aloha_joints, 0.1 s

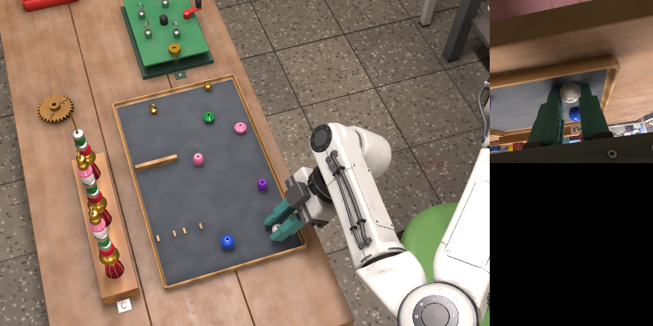R joints -41 80 107 143 -30 -92 -95, 673 -128 23, 63 -11 -77, 17 99 0, 21. Torso joints 387. Base. Camera 996 369 1095, -26 -50 -83, -89 46 0
[-0.708, 1.390, 1.875, 2.502, -0.527, -1.603, -1.661, 0.22, 0.387, 0.000, 0.000, 0.000]

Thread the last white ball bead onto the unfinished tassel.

[-0.708, 1.394, 1.865, 2.505, -0.538, -1.607, -1.659, 0.19, 0.387, 0.000, 0.000, 0.000]
